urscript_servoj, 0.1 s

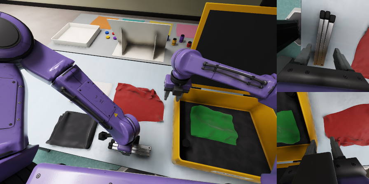R joints 92 42 92 113 -50 -114 -70, 444 -114 172, 0 0 -100, 3 100 0, 43. L joints 125 14 50 141 -74 -54 33, 244 62 61, 0 0 -100, 100 -9 0, 66. Torso joints 677. Base. Head 6 54. Camera 122 7 643, 58 6 -81, 10 -100 0
servoj([1.6059, 0.7366, 1.6114, 1.9651, -0.8701, -1.9829, -1.2247]) # right
rq_move(138) # right
servoj([2.1757, 0.2443, 0.8775, 2.4596, -1.2868, -0.9409, 0.5770]) # left
rq_move(77) # left
set_torso([0.677])
set_base([0.000, 0.000, 0.0000])
set_head([0.0997, 0.9502])

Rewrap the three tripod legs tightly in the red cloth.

servoj([2.1319, 0.2007, 0.8419, 2.4369, -1.3706, -0.9099, 0.6217]) # left
rq_move(85) # left
set_base([0.000, 0.000, 0.0001])
